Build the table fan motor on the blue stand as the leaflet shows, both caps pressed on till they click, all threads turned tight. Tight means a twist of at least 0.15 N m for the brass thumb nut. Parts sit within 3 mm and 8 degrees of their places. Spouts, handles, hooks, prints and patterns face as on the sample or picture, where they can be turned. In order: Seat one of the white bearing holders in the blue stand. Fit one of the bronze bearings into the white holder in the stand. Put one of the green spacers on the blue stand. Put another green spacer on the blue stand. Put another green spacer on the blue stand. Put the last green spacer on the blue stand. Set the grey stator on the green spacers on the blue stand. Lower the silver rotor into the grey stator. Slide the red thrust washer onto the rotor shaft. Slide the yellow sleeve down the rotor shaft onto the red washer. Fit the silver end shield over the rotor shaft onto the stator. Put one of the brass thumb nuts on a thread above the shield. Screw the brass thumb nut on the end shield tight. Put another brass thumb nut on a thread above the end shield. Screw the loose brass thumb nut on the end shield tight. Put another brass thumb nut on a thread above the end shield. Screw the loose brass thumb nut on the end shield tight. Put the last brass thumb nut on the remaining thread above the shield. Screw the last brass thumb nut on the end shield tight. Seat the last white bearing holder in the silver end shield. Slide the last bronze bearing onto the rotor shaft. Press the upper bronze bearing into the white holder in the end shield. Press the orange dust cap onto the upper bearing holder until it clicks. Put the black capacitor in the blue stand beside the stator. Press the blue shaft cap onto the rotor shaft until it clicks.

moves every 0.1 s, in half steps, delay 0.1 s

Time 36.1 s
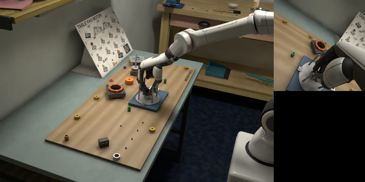C530 R520671548497600496412499547004t522555676i534579678m509579677r486559581l469559573e636570490

R500510500499500496500
R500508500498500497500
R500510500497500495500
R500512500
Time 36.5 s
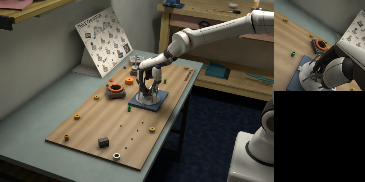C530 R520672548500600494412503547003t521555676i534579678m509579677r486560580l469559573e634570492

R500514500498500497500
hold
hold
R503508501t500509497i499495498m500497499r500501499
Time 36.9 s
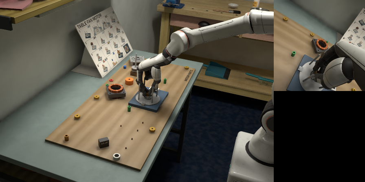C530 R519672548501600494412504547003t521554676i534579678m509579677r486560580l469559573e633571492

R503502501t500503499i500498499m500499500r500500499
Rt500499500i500501500m500501500r500499500
R502502499t500499500i500501500m500501500r500499500
Rt500498500i499502500m500502500
R502498499t500498500i500502500m500503500r500501500
